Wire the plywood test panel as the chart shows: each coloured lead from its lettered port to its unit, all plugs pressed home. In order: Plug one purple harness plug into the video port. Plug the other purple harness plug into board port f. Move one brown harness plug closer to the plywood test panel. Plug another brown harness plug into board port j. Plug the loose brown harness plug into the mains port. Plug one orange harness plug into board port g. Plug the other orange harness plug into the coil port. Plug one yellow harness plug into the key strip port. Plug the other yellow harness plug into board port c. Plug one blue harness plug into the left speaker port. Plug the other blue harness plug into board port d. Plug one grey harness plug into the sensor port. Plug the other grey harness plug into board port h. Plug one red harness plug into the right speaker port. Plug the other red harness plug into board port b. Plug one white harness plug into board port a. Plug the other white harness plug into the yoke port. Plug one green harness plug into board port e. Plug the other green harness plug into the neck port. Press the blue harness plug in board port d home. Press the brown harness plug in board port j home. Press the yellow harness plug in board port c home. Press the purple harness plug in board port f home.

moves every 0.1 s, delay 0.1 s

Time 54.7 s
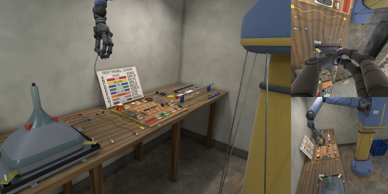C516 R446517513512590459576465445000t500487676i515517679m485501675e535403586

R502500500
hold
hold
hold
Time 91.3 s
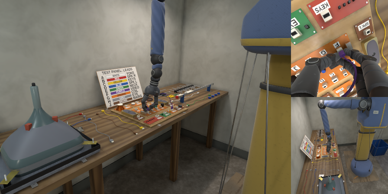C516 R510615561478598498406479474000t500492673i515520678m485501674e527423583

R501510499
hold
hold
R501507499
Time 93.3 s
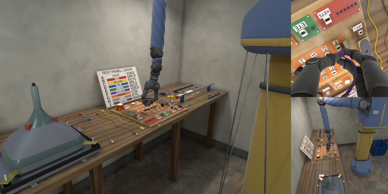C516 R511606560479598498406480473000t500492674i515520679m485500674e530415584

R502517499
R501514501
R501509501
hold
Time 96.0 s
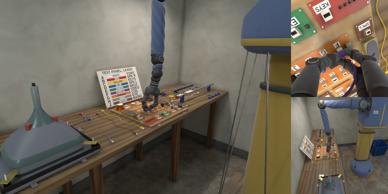C516 R510615560478597499406478473000t500492674i515520679m485501674e527423583

R501510499
R500510498
Rt500521489i500475491
hold
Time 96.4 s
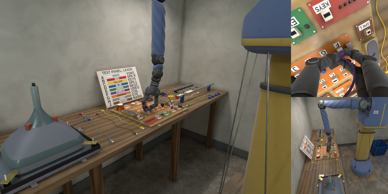C516 R511616560477597498406477473000t500492674i515520678m485501674e527424582

hold
R500505499
R500503499
R500501499
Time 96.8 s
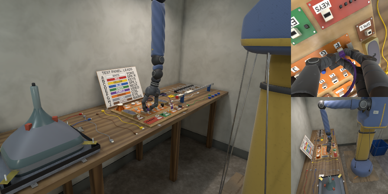C516 R511616560477597498406478473000t500492674i515520678m485501674e527424582

R500500499t500516492i500481494m500492496
R500500499t500505498i500493498m500497499
Rt500499500i500501500m500501500
Rt500498500i500502500m500502500
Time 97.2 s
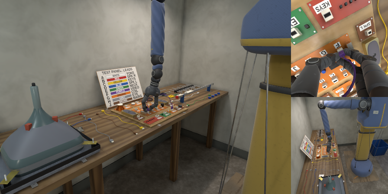C516 R511616560478598499406479472000t500491674i515519678m485501674e527423583

Rt500498500i500504500m500503500
R500500499t500497499i500506500m500505500
Rt500487501i500513501m500517502
Rt500483501i500515501m500518503
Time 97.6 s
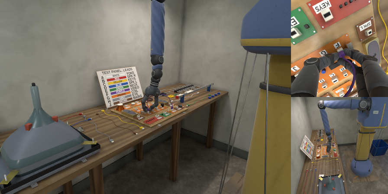C516 R510616560478598499406479472006t500485674i515520676m485508675e527423582

Rt500488502i500517502m500516503
Ri500518502
Rt500493503i500520503
Rt500492503i500522503
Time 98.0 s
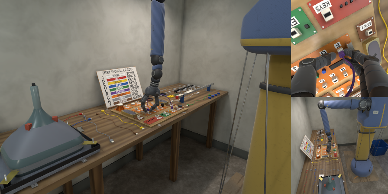C516 R511616561479598500406479472020t500479675i515521675m485523677e527423583

Rt500490504i500524504m500502501
Rt500489504i500526504
Rt500488504i500527504
Rt500486504i500529504
Rt500485504i500531504
Rt500484504i500533504
R500495498t500483504i500535504
R501489498t500482504i500537504
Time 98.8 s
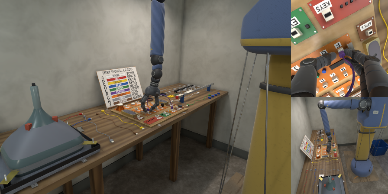C516 R511616561479598500406480472021t500479675i515522675m485525678e527423583

R503481499t500484503i500535504
R507473502t500498501i500499500m500498500
R507460502t500508499i500496499
R506452500t500511498i500493498
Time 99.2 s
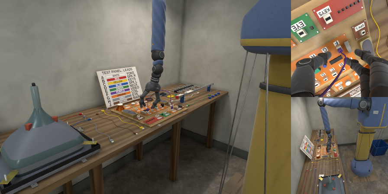C516 R511606560478597499406478472050t500465679i515552680m485524678e529416584

R503447497500499500500t500508498i500490499
R500448493500498499500t500504499i500488499
R497457485501495498500i500488500
R493469473501491498500i500488500e511477501
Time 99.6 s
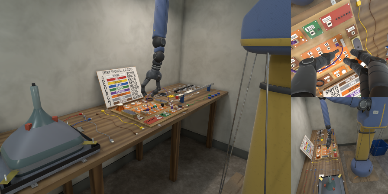C516 R512583557478598499407479469032t500476677i515539678m485523678e537392585

R489482460502486497500i500488500
R486492451503482496500i500488500
R484499444504480495500t500504499i500499499m500497499
R484501441504479495500t500510497i500498498m500492498
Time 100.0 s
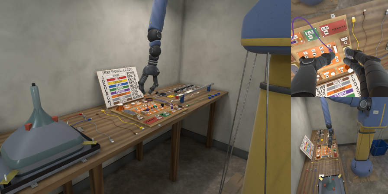C516 R506578539484599499416485447025t500477677i515527678m485522678e536393584

R485505440503479495500t500501500i500499500m500499500
R485510442503479495500t500496501i500494501m500502501
R485517445502479495500i500495501
R486522446502479495500
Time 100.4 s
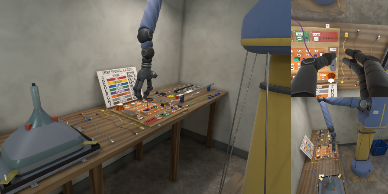C516 R500582515491600498435493424022t500477677i515524678m485521678e528411582

R487525447502480495500t500499500
R487528449501481496500m500501500
R489533456501484497500
R491538463501487498500
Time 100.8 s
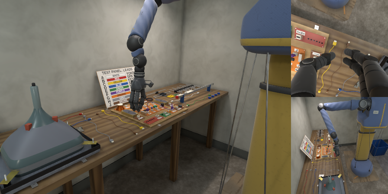C516 R494593494498600498458498409023t500476677i515522678m485522678e519436575

R494540473501492499500
R496538483500496499500
R499529491500499500500
R500519495
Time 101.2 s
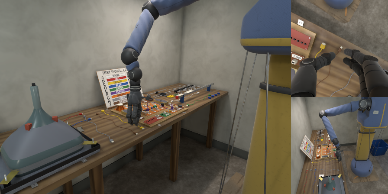C516 R491609486501600498466499406023t500476677i515522678m485522678e515453568

R501509498
hold
hold
hold
hold
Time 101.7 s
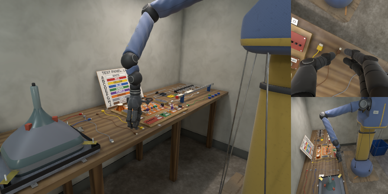C516 R491611485500600499465499406023t500476677i515522678m485522678e515455567

R502505500
R503511500501499500500
R504518500
R503521501501499501500e497511493
R502518501501499501500
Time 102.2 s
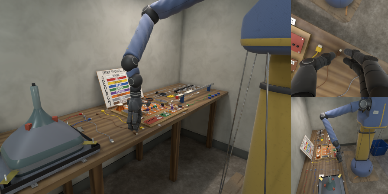C516 R492616485500600499466500406023t500476677i515522678m485522678e514460565

R502511500
R502505500
hold
R501500500
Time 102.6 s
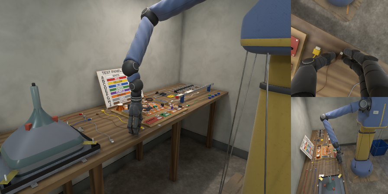C516 R492621486500600500467500406023t500476677i515522678m485522678e514461564

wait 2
R501503500
R501505500
R501506500
R501500500
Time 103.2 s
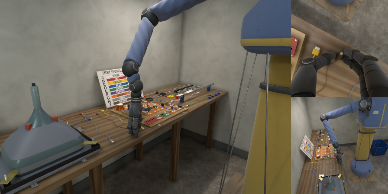C516 R492621486500600500467500406023t500476676i515522678m485522678e514462564

hold
hold
hold
hold
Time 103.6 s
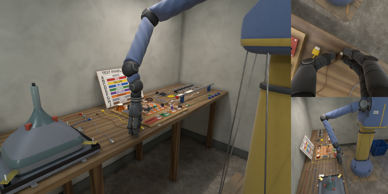C516 R492621486500600500467500406023t500476676i515522678m485522678e514462564

hold
Rt500504500i500496500m500496500
Rt500505500i500495500m500495500
R502501500t500505500i500495500m500495500
Rt500505500i500495500m500495500
Rt500505500i500495500m500495500
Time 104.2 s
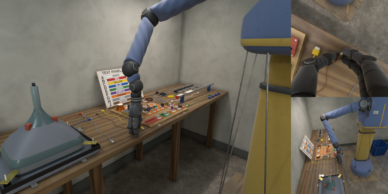C516 R492621486500600500467500406014t500480677i515517678m485518678e514462564

R501501499t500505500i500495500m500494500
Rt500505500i500495500m500494500
Rt500505500i500495500m500494500
Rt500501500i500495500m500500499
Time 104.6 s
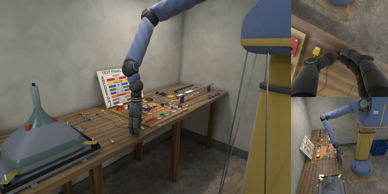C516 R492621486500600500467500406006t500484677i515513678m485513679e514462564

R501501499t500503498i500499499m500497498
Rt500506497i500498498m500495497
Rt500507497m500494498
Rt500506498
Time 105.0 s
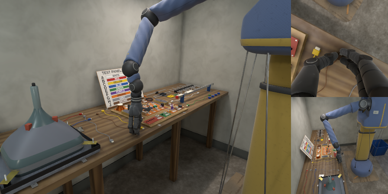C516 R492621486500600500467500406003t500484677i515510677m485512678e514462564

Ri500500501m500495499
Rt500504499
hold
Rt500505498i500500499
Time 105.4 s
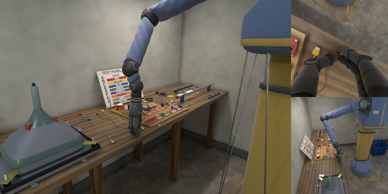C516 R492621486500600500467500406003t500485677i515509678m485512679e514462564

Rt500506498i500499499m500495498
hold
R501500500t500504498i500501500
R501499499t500505498
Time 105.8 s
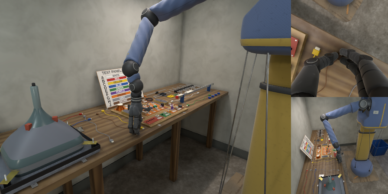C516 R492621486500600500467500406003t500485677i515509677m485512679e514462564

R502497498i500500501
R507495495i500498500
R511494490500499500500
R518495483
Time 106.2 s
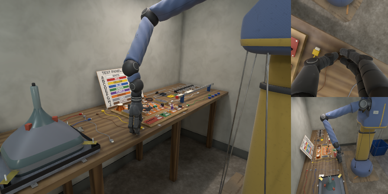C516 R494620484500600500467500406003t500485677i515509678m485512679e514462564

R523497478500499500500m500494498
R528501474
R531506471501499501500
R531513471502499503500t500505498
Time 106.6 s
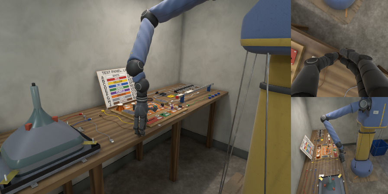C516 R503619475500600500469500405002t500485677i515509677m485512679e513468560

R530519473504499504500
R525526478506500506500
R520532481507500508500i500499499
R515536487508500509500e501541470
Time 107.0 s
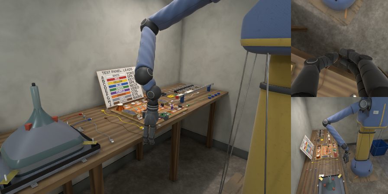C516 R514628465493600506469504405002t500485676i515509677m485512679e513485550

R510537491508500509500
R505534496508500508500
R503530499507500507500
R501521501505500506500
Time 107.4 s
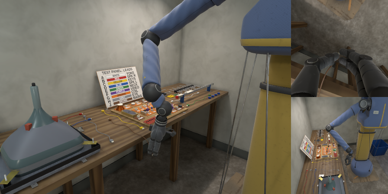C516 R517642462483597517468511406000t500489675i515508677m485507677e515500539

R501513501503500504500t500499502i500500502m500500501
R500506500t500501502i500499502
R500502500501500501500t500502501
R500500500t500501500i500499500m500499500
